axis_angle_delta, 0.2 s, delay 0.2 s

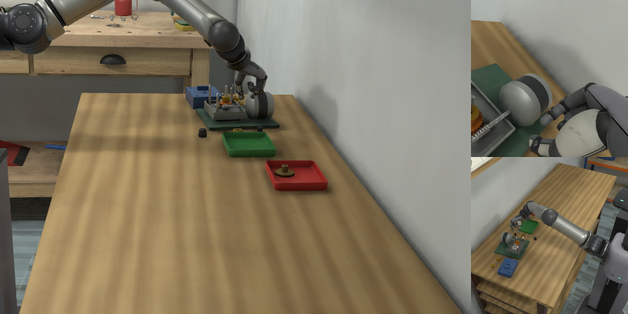R 89 -693 89, 27 11 -96, 41 -91 1, 8, tips 13 25 104, 13 54 105, 5 37 61, -8 34 54. Base. Camera -1633 -618 549, 94 -3 -34, -1 -100 4

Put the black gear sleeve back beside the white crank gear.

position: -4.3 -3.9 -3.9; rotation: 0.99 0.17 0.00 0.6; gripper: 1.3; thumb: 0.0 -0.3 0.1; index: 0.0 0.3 0.1; middle: 0.0 0.0 0.1; ring: 0.0 0.0 0.0
base: 0.0 0.0 0.0
